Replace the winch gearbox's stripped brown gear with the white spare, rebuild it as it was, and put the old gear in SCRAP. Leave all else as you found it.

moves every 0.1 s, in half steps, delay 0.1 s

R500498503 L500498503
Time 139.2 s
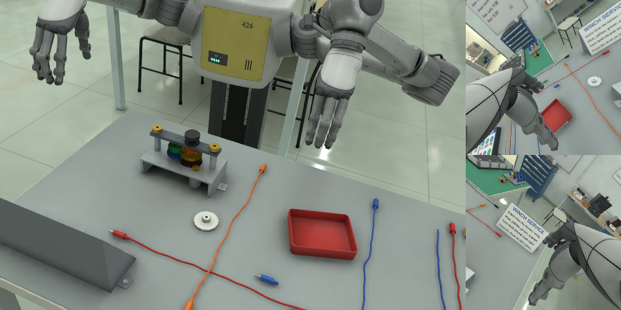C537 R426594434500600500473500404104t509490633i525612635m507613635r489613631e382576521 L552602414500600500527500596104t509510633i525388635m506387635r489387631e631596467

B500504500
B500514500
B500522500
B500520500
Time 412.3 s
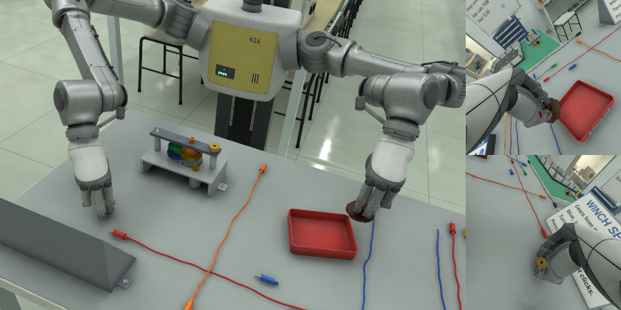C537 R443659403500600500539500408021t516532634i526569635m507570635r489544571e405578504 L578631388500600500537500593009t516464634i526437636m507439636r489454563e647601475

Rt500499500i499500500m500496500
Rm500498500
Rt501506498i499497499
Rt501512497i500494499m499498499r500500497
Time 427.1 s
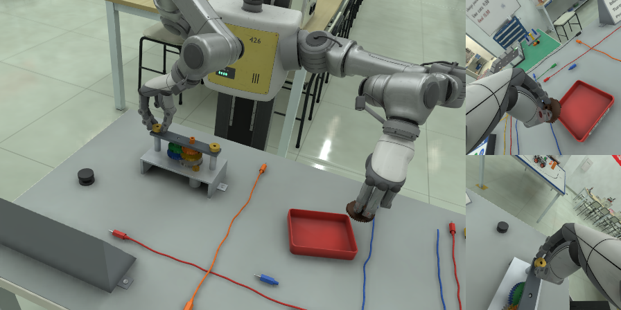C537 R467632444500600499412500547016t516533634i526565636m506565635r489546560e455545502 L578631388500600500537500593009t516464634i526437636m507439636r489454563e647601475

Rt501519494
Rt501518494m500493497
R498498501502500499500t501518494
Rt501518494
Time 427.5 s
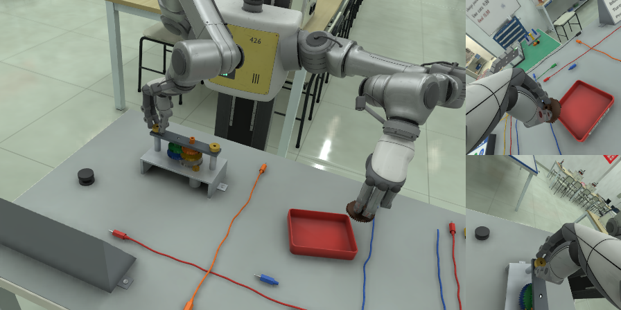C537 R467632443499600499435500576016t516533634i526566636m507565635r489546560e464545501 L578631388500600500537500593009t516464634i526437636m507439636r489454563e647601475

Rt501518494
Rt500513496i499491497m500496498
R498498501502496499500t500504499i500497499m500499499
R498496501502490499500t500499500i500501500m500501500
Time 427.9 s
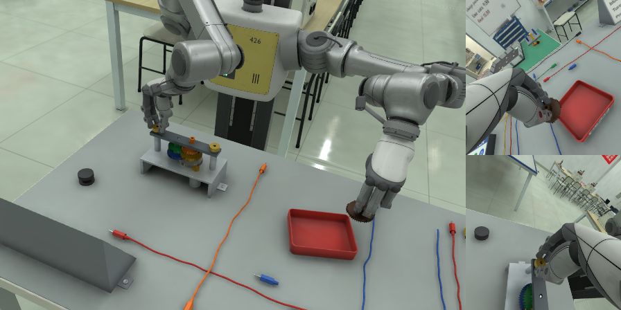C537 R467632444499600500435500576016t516533634i526566636m507565635r489546560e464545501 L578631388500600500537500593009t516464634i526437636m507439636r489454563e647601475

R500496500499472498500
R500496500499448498500i499501500m500501500
R500498503500420500500t500499500i499501500e492470529
R501498504500400500500t499497500i500503500m500503500
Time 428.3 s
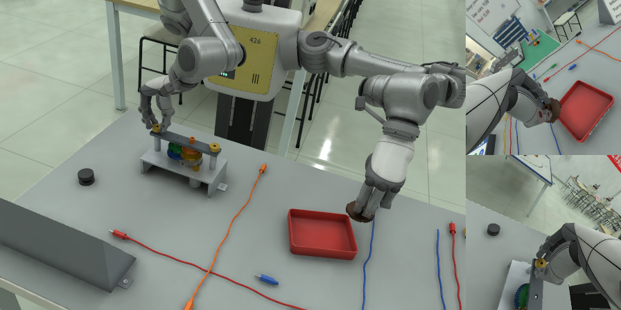C537 R467631443500600499421500562020t515531634i526567636m507568635r489546560e463542503 L578631388500600500537500593009t516464634i526437636m507439636r489454563e647601475

R501498504500390500500t499495500i500506500m500505500r500499504
R498498504500388500500t499497500i500505499m500505500r500499506
R498498504500388500500t500499500m500503500r500499506e429472552
R498500504500388500500t500501500r500499506
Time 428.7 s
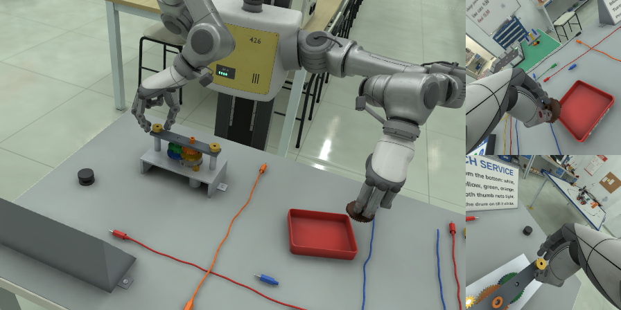C537 R467631443499600500402499481029t515527634i526573636m507573635r489545565e455534513 L578631388500600500537500593009t516464634i526437636m507439636r489454563e647601475

R501500504500386497500r500499505
R498500504500388497500t500501500m500499500r500499504e353532537
R497498502499388498500i500499500
R494500502499388498500
